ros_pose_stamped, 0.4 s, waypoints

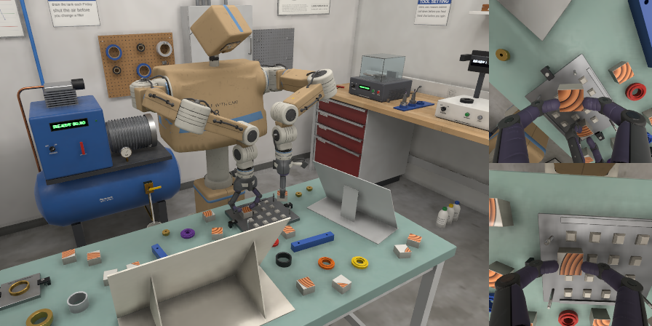R 306 -29 37, 0 0 -100, 0 100 0, 31, tips 0 -25 130, 0 23 131. L 356 99 96, 0 0 -100, 83 -56 0, 31, tips 0 25 131, 0 -23 131. Base. Camera 1265 -557 728, -80 44 -41, 49 87 -1
right_pose: {position: {x: 0.3059, y: -0.0286, z: 0.0366}, orientation: {x: 0.001, y: -1.000, z: 0.000, w: 0.002}}
right_gripper: {position: 0.0312}
right_thumb: {thumb_x: 0.0000, thumb_y: -0.0249, thumb_z: 0.1303}
right_index: {index_x: 0.0000, index_y: 0.0229, index_z: 0.1312}
left_pose: {position: {x: 0.3561, y: 0.0989, z: 0.0965}, orientation: {x: -0.884, y: -0.467, z: 0.000, w: 0.001}}
left_gripper: {position: 0.0311}
left_thumb: {thumb_x: 0.0000, thumb_y: 0.0252, thumb_z: 0.1306}
left_index: {index_x: 0.0000, index_y: -0.0225, index_z: 0.1310}
base: {forward: 0.0000, left: 0.0000, turn_left: 0.000}

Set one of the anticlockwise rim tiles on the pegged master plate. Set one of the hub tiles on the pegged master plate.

right_pose: {position: {x: 0.3057, y: -0.0285, z: 0.0370}, orientation: {x: 0.002, y: -1.000, z: 0.000, w: 0.002}}
right_gripper: {position: 0.0333}
right_thumb: {thumb_x: 0.0000, thumb_y: -0.0269, thumb_z: 0.1303}
right_index: {index_x: 0.0000, index_y: 0.0249, index_z: 0.1312}
left_pose: {position: {x: 0.3560, y: 0.0985, z: 0.0968}, orientation: {x: -0.884, y: -0.467, z: 0.000, w: 0.000}}
left_gripper: {position: 0.0169}
left_thumb: {thumb_x: 0.0000, thumb_y: 0.0173, thumb_z: 0.1273}
left_index: {index_x: 0.0000, index_y: -0.0105, index_z: 0.1250}
base: {forward: 0.0000, left: 0.0006, turn_left: 0.000}
